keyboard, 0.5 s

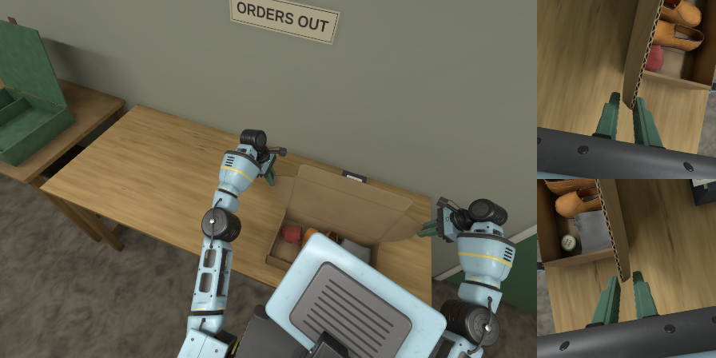R 600 812 412, -40 90 15, 35 0 93, 18. L 68 819 618, 39 91 -16, -35 -1 -94, 18. Base. Camera 1071, 5 79 61, 100 -6 0

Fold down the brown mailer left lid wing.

R> a27 w10 k1 l3 L> d29 r3 s11 i1 j3
